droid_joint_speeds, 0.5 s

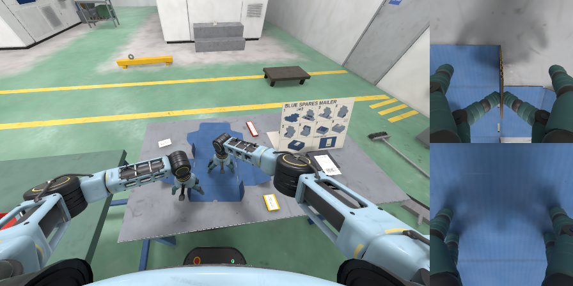R joints 60 0 -91 40 71 -67 -46, 524 -33 14, 0 0 -100, 0 100 0, 112, tips 18 -66 131, 19 66 131, -19 66 131, -19 -67 131. L joints 48 38 -81 103 54 -81 -24, 390 124 61, 0 0 -100, 0 100 0, 112, tips 19 66 131, 19 -66 131, -19 -7 125, -19 7 125. Torso joints 809. Base. Head 0 50. Camera 127 1 705, 64 0 -77, 0 -100 0

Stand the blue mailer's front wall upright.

[0.00, 0.00, 0.00, 0.01, 0.00, 0.00, 0.01, 0.09, 0.000, 0.000, 0.000, 0.000, 0.000, 0.000, 0.000, 0.000, 0.000, 0.000, 0.002, 0.000, 0.06, -0.03, -0.01, -0.08, 0.05, 0.01, -0.04, 0.00, 0.000, 0.000, 0.000, 0.000, 0.000, 0.000, 0.000, 0.000, 0.000, 0.000, 0.000, 0.000, 0.001, 0.000, 0.000, 0.000, 0.00, 0.00]
